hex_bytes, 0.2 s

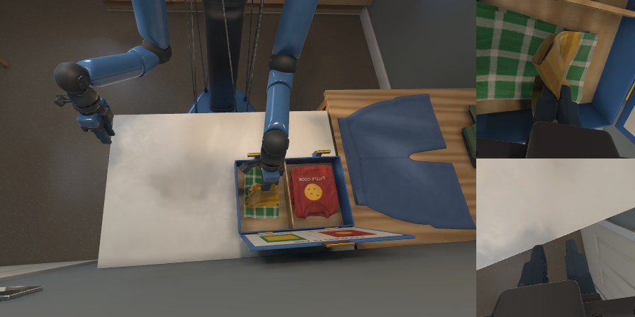R -371 750 314, 2 95 -30, -2 -30 -96, 24. L 159 841 176, 3 93 -38, 6 -38 -92, 6. Base. Camera 947, 7 95 31, 100 -7 0

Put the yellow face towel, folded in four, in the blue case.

800800800800800800BF37F779783986D7F97F6F63800800800
